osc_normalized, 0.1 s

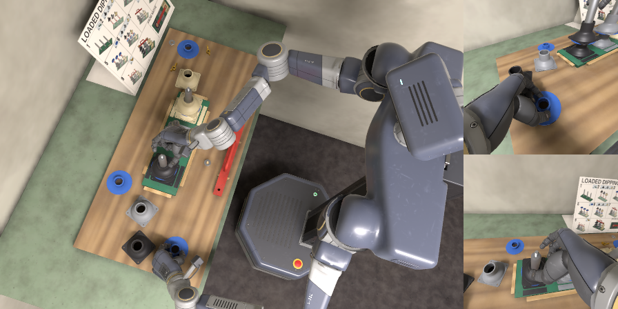R 587 115 178, 20 46 -87, 91 -41 0, 34, tips 15 13 124, 15 81 126, 6 43 70, -10 41 60, -22 40 54. L 467 355 36, -8 -49 -87, -99 16 0, 19, tips 16 -22 125, 15 -68 126, 7 -43 74, -10 -40 66, -22 -39 59. Base. Camera 378 457 1343, 1 -34 -94, -95 -30 10

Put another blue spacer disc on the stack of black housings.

[0.015, -0.103, 0.095, 0.000, 0.000, 0.000, 0.28, 0.000, 0.000, 0.000, 0.000, 0.000, 0.000, 0.000, 0.000, 0.000, 0.000, 0.000, 0.000, -0.005, -0.001, 0.006, 0.001, 0.001, 0.026, 0.000, 0.000, 0.000, 0.94, 0.006, 0.007, -0.006, 0.006, 0.008, -0.004, 0.000, 0.000, 0.000, 0.000, 0.000, 0.000, 0.000, 0.000, 0.000, 0.000, 0.000, 0.000]
